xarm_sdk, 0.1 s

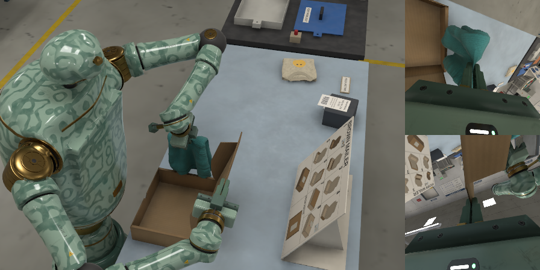R 497 -14 303, -5 100 1, -99 -5 15, 2. L 302 229 209, -2 53 -85, -4 84 53, 5. Base. Camera 775 -978 1366, -25 71 -66, 95 32 -1
right.set_servo_cartesian([497.4, -14.4, 303.5, 86.2, 81.1, 179.1])
right.set_gripper_position(15)
left.set_servo_cartesian([302.2, 228.6, 209.1, 147.7, 0.1, -177.6])
left.set_gripper_position(41)
base.move(0.0, 0.0, 0.0)

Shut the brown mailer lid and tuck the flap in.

right.set_servo_cartesian([497.2, -14.3, 303.2, 88.5, 81.0, 181.4])
right.set_gripper_position(2)
left.set_servo_cartesian([301.9, 214.0, 203.5, 146.8, 0.2, -177.7])
left.set_gripper_position(25)
base.move(0.1, -0.2, 0.0)
